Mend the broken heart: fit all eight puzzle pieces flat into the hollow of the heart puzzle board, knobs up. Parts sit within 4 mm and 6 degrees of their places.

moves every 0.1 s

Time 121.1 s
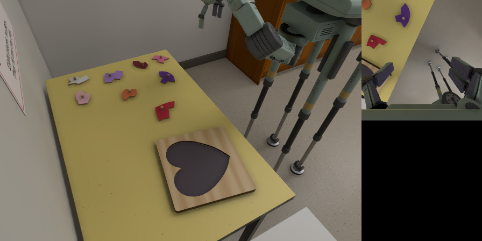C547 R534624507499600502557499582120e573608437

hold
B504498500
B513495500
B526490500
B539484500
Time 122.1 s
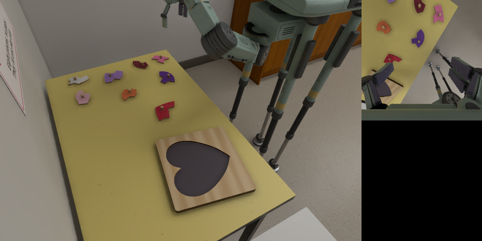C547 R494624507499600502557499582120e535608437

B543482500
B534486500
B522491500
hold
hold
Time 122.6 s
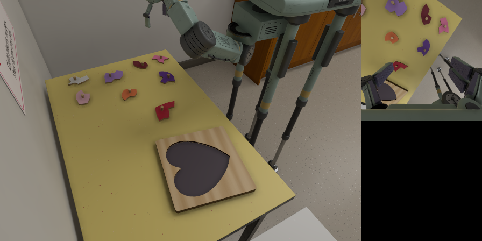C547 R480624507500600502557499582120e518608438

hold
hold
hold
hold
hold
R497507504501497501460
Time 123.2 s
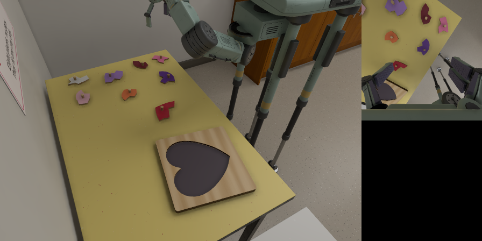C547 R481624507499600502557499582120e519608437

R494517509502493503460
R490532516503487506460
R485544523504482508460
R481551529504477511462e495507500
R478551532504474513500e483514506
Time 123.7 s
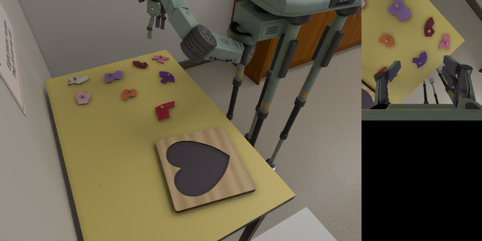C547 R474643518486599504532500595091e518610436

R478550533503473514500e470523514
R478551534502473514500e468517522
R480552532501475513500e466519528
R483547526500480511500e469518529
R488536519500486508500e478512524
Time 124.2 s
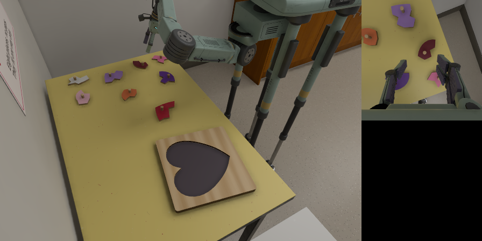C547 R462671534463593494486501599070e501620449

R493522511500491505500
R497510505500495503500
hold
hold
hold
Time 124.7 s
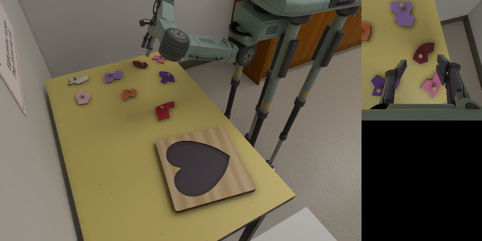C547 R460677537459591490477500597070e497621454

R495506498500500500479
R490512497500500500460
R488518496500500500460
R488522496500500500460
R490522496
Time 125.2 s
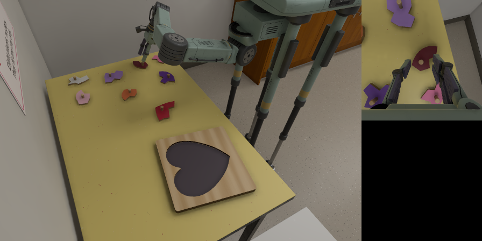C547 R455686535459591490477500597047e496625453

R493520497
R496516498
R499511500
hold
R500501500
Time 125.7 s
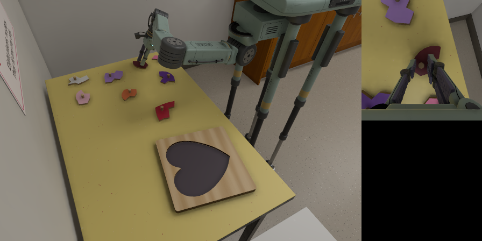C547 R454692535459591490477500597027e495629452

hold
hold
R500500500500500500473
hold
hold
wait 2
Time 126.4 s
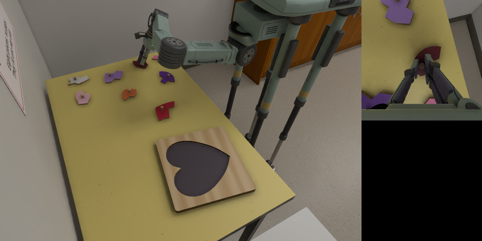C547 R454692535459591490477500597014e495629452

hold
hold
hold
R500498499
R502489494
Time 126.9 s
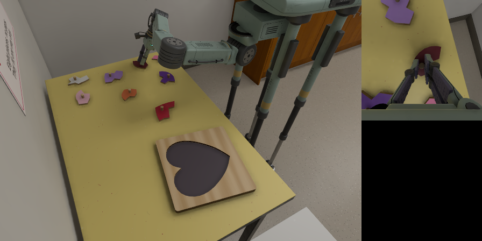C547 R454692535459591490477500597013e496629452

R505479486500499500500
R510477472500498500500
R514480460500497500500
R517483449500496500500
R519487442500496500500
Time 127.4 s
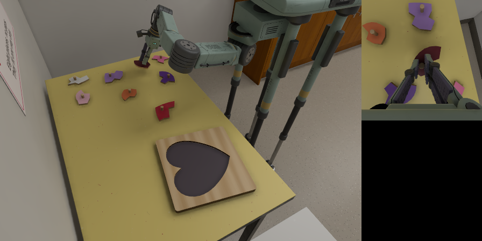C547 R460681517459591489473499596012e509624437

R520493441500496499500e549507456
R521498440499495499500e552511459
R521501439499495499500
R520501440499495500500
R520501440500495500500
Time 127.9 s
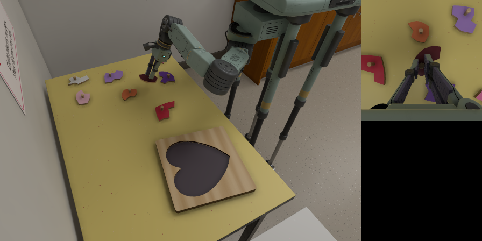C547 R471679484460591486465500594012e540630415

R520501441500495499500
R521500440499495499500
R521500439499495500500
R520500441500496500500
R520500441500496500500e555520502
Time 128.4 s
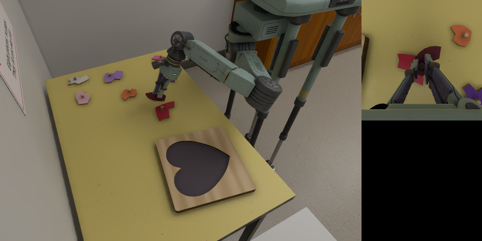C547 R483679451462591483457499591012e577640407

R520500440499495500500e551518505
R521500439499495500500e546518508
R520500440499495499500e539513509
R520500442499495499500
R520500441499495500500
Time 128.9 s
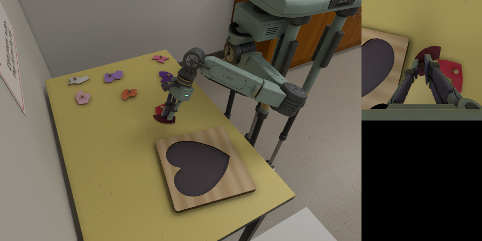C547 R494679418464591479450500586012e601649412

R520500440500495500500
R521500440500495500500
R521500441499496500500
R520500442499496500500
R520500440499495500500
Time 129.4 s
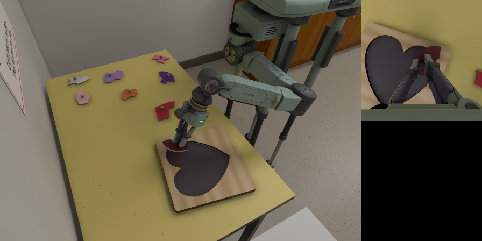C547 R506679385466591477443500582012e611653416

R520503441499495500500
R520506442499495500500
R517509448499496500500
R514510454499496500500
R510509468
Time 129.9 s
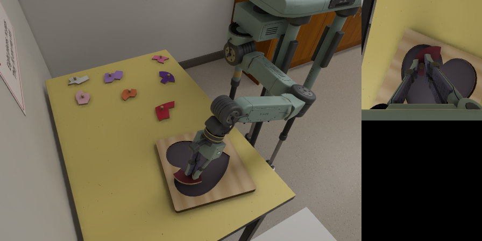C547 R517683355468591474436500577012e610654416

R506507481499498500500
R501503492
R499501498
hold
hold
R500500501
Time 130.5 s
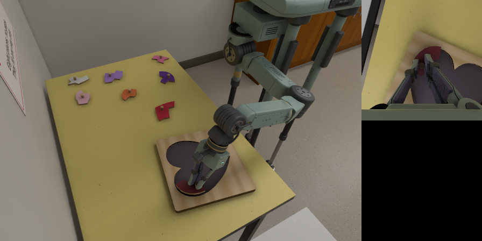C547 R518685350468591472435500576012e610655415

R500502501
R500505501
R500507500
R500507500
R500506500
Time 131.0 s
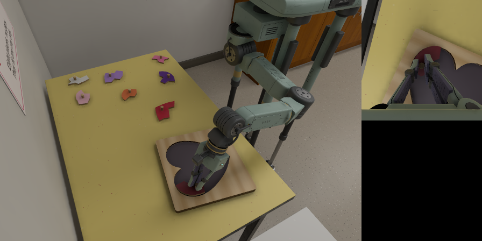C547 R518688350468591473435500576012e610656416

R500504500
R500502499
R500502498
hold
hold
R500500500
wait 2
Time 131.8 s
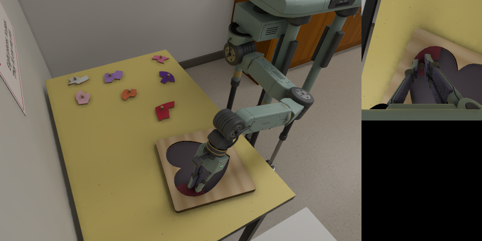C547 R518689350468591473435500576012e610657416

R500500500500500500511
hold
hold
hold
hold
hold
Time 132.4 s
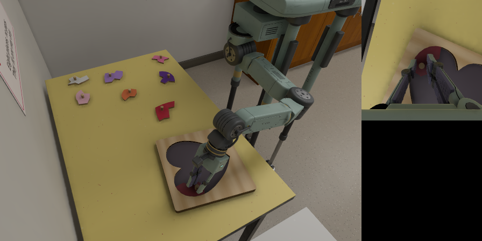C547 R518689350468591473435500576024e610657416

R500495500
R500485500
R499479504500501500500
R497479510500504500500
R495483520500508500540
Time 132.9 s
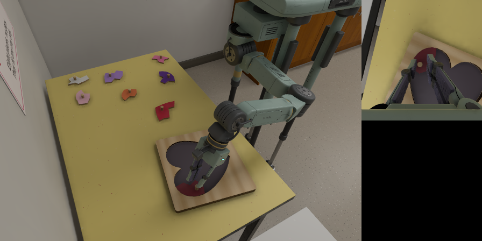C547 R518681352467591473437500578024e610653415

R493487534500512500540
R490490546500516500540
R488496554501520500540e507510504
R487500557501521500500
R487501559501522500500
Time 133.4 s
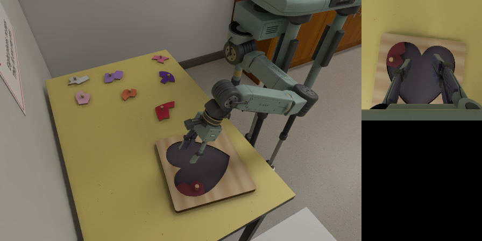C547 R512677377461591484464501593055e614655418

R487501561501523500500
R487500561501522499500
R487500561501522499500
R486501561501523500500
R487501560501522500500
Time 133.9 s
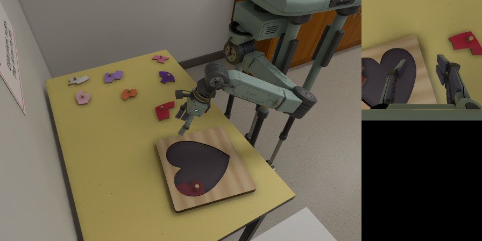C547 R505677410459591501506501600069e613658417

R487500560501522500500
R487500559501522500500
R486500561501523500500
R487500561501522500500
R487500561501522500500
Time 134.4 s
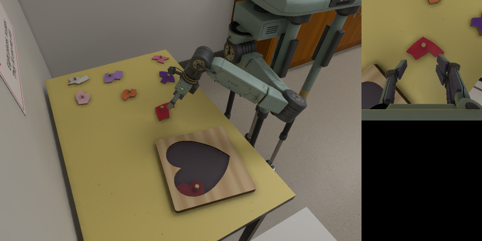C547 R498677443463591518546501589069e601657412

R487500559501522500500
R487500559500522500500
R488500558500521500500
R488500560501522500500
R488500559501522500500
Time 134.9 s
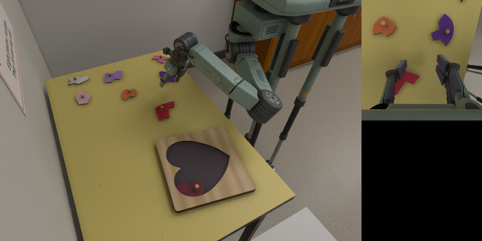C547 R491677476474591531578500563069e574653407

R487500558501522500500
R487500560501522500500
R488500559501521500500
R488500559500521500500
R488500559500522501500e433497527
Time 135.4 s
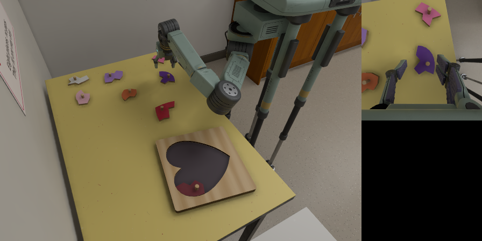C547 R484677509490592539597500525069e538647413

R487500558501522501500e436498534
R487500558501521500500e440496539
R488501556500520500500
R490503548500517501500
R492506537501513501500
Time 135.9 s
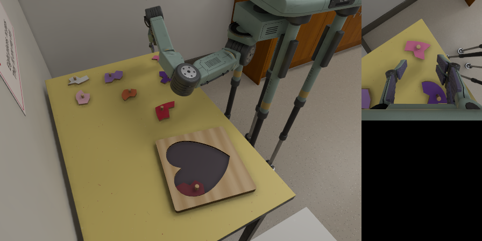C547 R478678540506592539599499486069e506645434

R494508524501509500500
R496508513501505500500
R498507504
R499504500
hold
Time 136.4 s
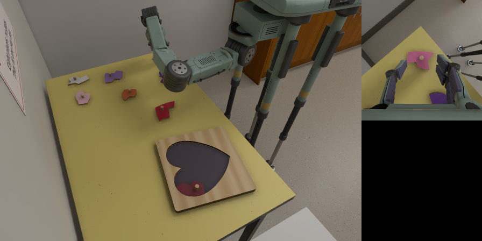C547 R476681547510591540597500477069e500647440

hold
R501507504500500500460
R502514509500500500460
R503519511500500500460
R503520510500500501462
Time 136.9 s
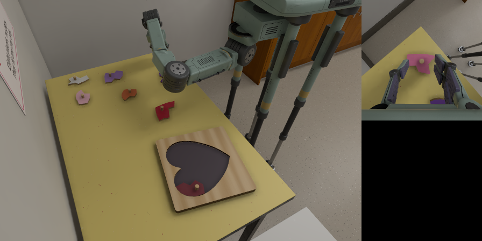C547 R477687550510591540597500477056e499649442

R502517507
R501512504500500500500
hold
hold
R500500499
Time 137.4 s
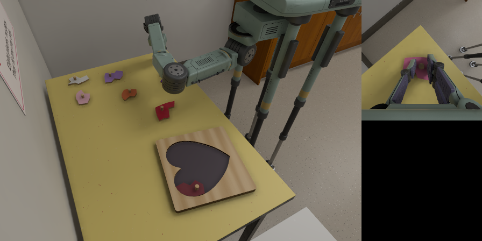C547 R478692552509591540597500477026e498651443

hold
hold
hold
R500500500500500500474
hold
hold
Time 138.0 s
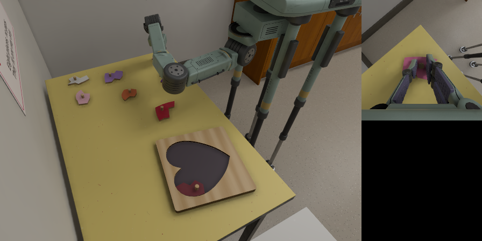C547 R478692552509591540597500477017e498651443

hold
hold
hold
hold
hold
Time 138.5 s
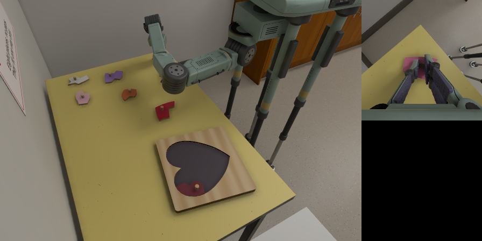C547 R478692552509591540597500477012e498651443

R500493500
R500481500
R500474496500498500500
R499474489500495500500
R498478477500488500500
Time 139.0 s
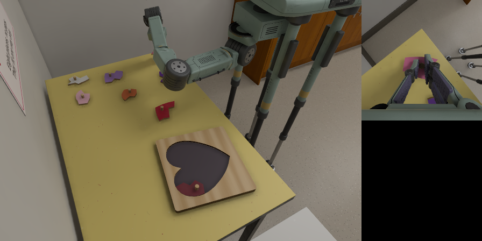C547 R477681548506591540599500483012e500646441

R497483463500481500500
R497489451500475500500
R498495442500469499500
R498499436500466499500e558499458
R499500435500466500500e561499464
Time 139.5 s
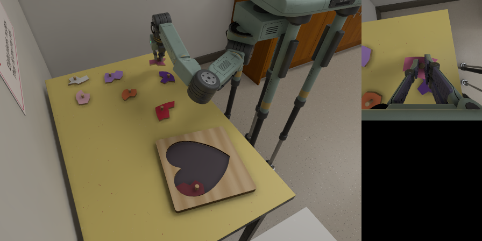C547 R476677518485591538593500537012e524643420

R500501436499466500500e561499470
R502501437499466499500e559496478
R503500439500466499500
R504500439499466500500
R506500440499466500500
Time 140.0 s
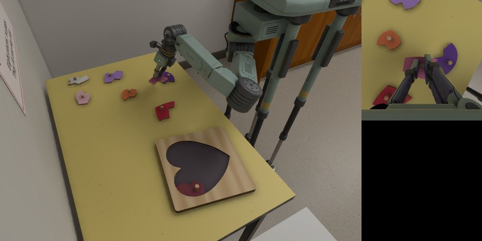C547 R478677484465591521550500586012e558641408

R507500440499466500500
R508500442500467500500
R509500442500466499500
R510500443499466499500
R512500443499466500500
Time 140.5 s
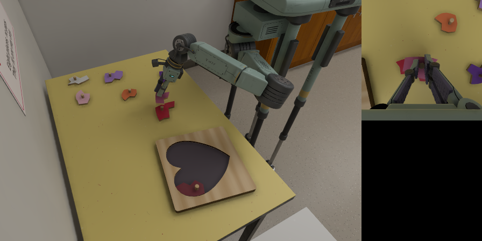C547 R483677451460591495487500599012e583637409

R514500445499466500500
R515500445499466500500
R516499446500466500500e519493506
R517500447500466500500
R519500446499465499500
